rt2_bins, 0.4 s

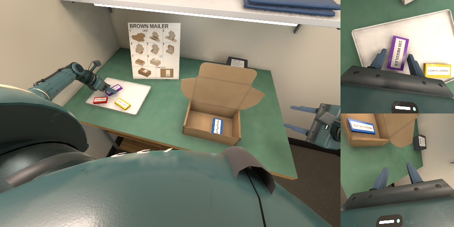R 502 -236 197, 63 43 -64, 67 10 73, 51. L 488 578 26, 50 -19 -84, -34 -94 1, 58. Base. Head 24 53. Camera 97 30 569, 54 24 -80, 41 -91 0

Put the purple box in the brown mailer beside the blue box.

0 128 128 128 128 128 128 137 128 128 128 129 129 128 214 128 128 128 128 128
